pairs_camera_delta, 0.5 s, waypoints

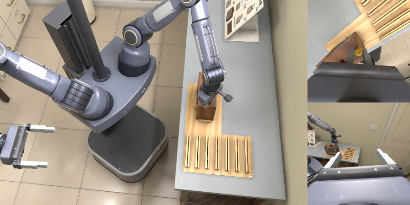R -325 135 928, 99 7 13, 3 79 -62, 110. L 242 4 1364, 6 48 87, -73 62 -29, 24. Base. Camera 2169, -6 -48 -87

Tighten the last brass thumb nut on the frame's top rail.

R: position x=+0 y=+0 z=+0 rotation rx=-0.1 ry=+0.0 rz=+0.0 | L: position x=+0 y=-1 z=+0 rotation rx=+0.0 ry=-0.2 rz=-0.4 grip=+18 | base forward=+0 left=+0 turn_left=+0.0
